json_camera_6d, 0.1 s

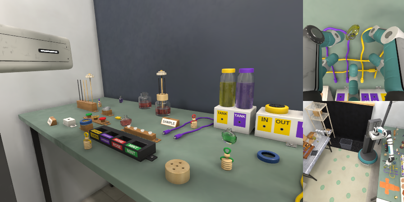R 282 90 162, 6 98 21, 10 -22 97, 60, tips 0 -38 147, 36 -12 146, 22 31 147, -22 31 147, -35 -12 146. Base. Camera 249, -5 -98 -21
{"arm": {"position": [0.282, 0.090, 0.162], "rotation": [-0.993, 0.032, 0.109, 0.100, -0.217, 0.971], "gripper": 0.060, "thumb": [0.000, -0.038, 0.147], "index": [0.036, -0.012, 0.146], "middle": [0.022, 0.031, 0.147], "ring": [-0.022, 0.031, 0.147], "little": [-0.035, -0.012, 0.146]}, "base": [0.000, 0.000, 0.000]}

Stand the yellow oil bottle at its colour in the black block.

{"arm": {"position": [0.285, 0.114, 0.164], "rotation": [-0.993, 0.032, 0.109, 0.100, -0.217, 0.971], "gripper": 0.045, "thumb": [0.000, -0.029, 0.147], "index": [0.028, -0.009, 0.146], "middle": [0.017, 0.023, 0.147], "ring": [-0.017, 0.023, 0.147], "little": [-0.028, -0.009, 0.146]}, "base": [0.000, 0.000, 0.000]}
